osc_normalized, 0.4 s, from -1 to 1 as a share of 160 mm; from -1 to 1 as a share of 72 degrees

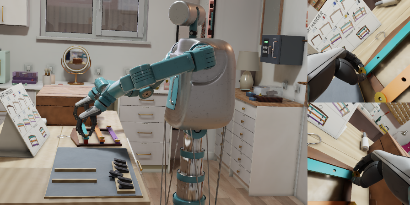R 565 -246 61, 0 1 -100, 94 -33 0, 16, tips 14 30 124, 24 60 125, 7 62 125. L 539 73 61, 0 1 -100, -100 3 0, 16, tips 16 -31 124, 24 -63 126, 6 -61 125. Base. Camera 559 2048 530, -16 -97 -15, -99 16 5

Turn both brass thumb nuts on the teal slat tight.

[0.009, -0.002, 0.001, -0.004, -0.001, -0.566, 0.98, 0.001, 0.006, -0.003, 0.000, 0.000, 0.000, 0.001, -0.007, -0.006, -0.006, -0.002, -0.003, 0.003, 0.004, -0.474, 0.98, 0.000, 0.000, 0.000, 0.000, 0.000, 0.000, 0.000, 0.000, 0.000, 0.000, 0.000, 0.000]
